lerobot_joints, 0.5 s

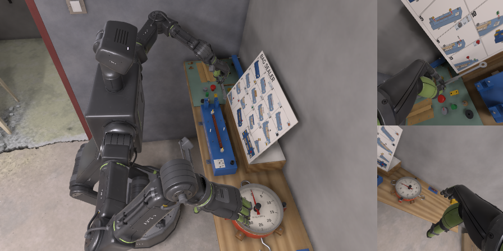R joints -9 99 62 93 97 -105 12, 342 -477 429, 0 0 -100, 100 0 0, 96, tips 15 -12 123, 21 106 124, 4 106 125, -13 107 122, -28 104 102. L joints 102 71 -104 121 59 -69 68, 473 307 136, 0 -1 -100, -98 -18 0, 0, tips 15 -38 124, 16 -53 125, 6 -45 63, -10 -42 56, -22 -42 51. Torso joints 425. Base. Camera 233 -730 1095, 5 62 -79, 100 -5 3
{"right_j1.pos": -8.8, "right_j2.pos": 99.2, "right_j3.pos": 61.6, "right_j4.pos": 93.2, "right_j5.pos": 97.5, "right_j6.pos": -104.9, "right_j7.pos": 11.5, "right_grip.pos": 100, "right_thumb_x.pos": 15.0, "right_thumb_y.pos": -12.0, "right_thumb_z.pos": 123.1, "right_index_x.pos": 21.1, "right_index_y.pos": 105.6, "right_index_z.pos": 124.2, "right_middle_x.pos": 4.0, "right_middle_y.pos": 106.3, "right_middle_z.pos": 125.3, "right_ring_x.pos": -12.5, "right_ring_y.pos": 106.7, "right_ring_z.pos": 121.6, "right_little_x.pos": -28.1, "right_little_y.pos": 104.4, "right_little_z.pos": 102.2, "left_j1.pos": 102.4, "left_j2.pos": 70.8, "left_j3.pos": -103.7, "left_j4.pos": 120.7, "left_j5.pos": 58.8, "left_j6.pos": -68.9, "left_j7.pos": 67.5, "left_grip.pos": 0, "left_thumb_x.pos": 15.1, "left_thumb_y.pos": -37.7, "left_thumb_z.pos": 123.8, "left_index_x.pos": 16.4, "left_index_y.pos": -53.0, "left_index_z.pos": 125.2, "left_middle_x.pos": 6.3, "left_middle_y.pos": -44.8, "left_middle_z.pos": 63.2, "left_ring_x.pos": -10.1, "left_ring_y.pos": -42.0, "left_ring_z.pos": 56.3, "left_little_x.pos": -21.8, "left_little_y.pos": -41.5, "left_little_z.pos": 50.6, "t1.pos": 425.2, "forward.pos": 0.0, "left.pos": 0.0, "turn_left.pos": 0.0}

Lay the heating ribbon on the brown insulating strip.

{"right_j1.pos": -8.8, "right_j2.pos": 99.4, "right_j3.pos": 61.7, "right_j4.pos": 93.0, "right_j5.pos": 97.5, "right_j6.pos": -105.0, "right_j7.pos": 11.5, "right_grip.pos": 100, "right_thumb_x.pos": 14.9, "right_thumb_y.pos": -12.0, "right_thumb_z.pos": 123.1, "right_index_x.pos": 21.1, "right_index_y.pos": 105.6, "right_index_z.pos": 124.2, "right_middle_x.pos": 3.9, "right_middle_y.pos": 106.3, "right_middle_z.pos": 125.3, "right_ring_x.pos": -12.6, "right_ring_y.pos": 106.7, "right_ring_z.pos": 121.6, "right_little_x.pos": -28.2, "right_little_y.pos": 104.3, "right_little_z.pos": 102.2, "left_j1.pos": 101.2, "left_j2.pos": 51.3, "left_j3.pos": -101.9, "left_j4.pos": 126.0, "left_j5.pos": 56.8, "left_j6.pos": -80.8, "left_j7.pos": 89.6, "left_grip.pos": 0, "left_thumb_x.pos": 16.1, "left_thumb_y.pos": -46.0, "left_thumb_z.pos": 121.0, "left_index_x.pos": 17.3, "left_index_y.pos": -45.5, "left_index_z.pos": 122.6, "left_middle_x.pos": 6.3, "left_middle_y.pos": -44.8, "left_middle_z.pos": 62.9, "left_ring_x.pos": -10.6, "left_ring_y.pos": -41.5, "left_ring_z.pos": 56.9, "left_little_x.pos": -21.4, "left_little_y.pos": -41.6, "left_little_z.pos": 50.5, "t1.pos": 424.3, "forward.pos": -0.2, "left.pos": 0.0, "turn_left.pos": 0.0}
